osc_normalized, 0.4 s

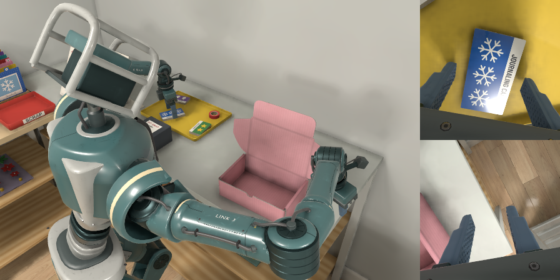R 514 -362 141, 33 -1 -94, 1 -100 1, 40. L 466 493 29, 10 -2 -99, -19 -98 0, 81. Base. Camera -138 -747 882, 44 67 -60, 83 -56 -2

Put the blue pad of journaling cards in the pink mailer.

[0.000, 0.000, 0.000, 0.000, 0.000, 0.000, 0.26, 0.000, -0.001, -0.047, 0.000, 0.000, 0.000, -0.46, 0.000, 0.000, 0.000]
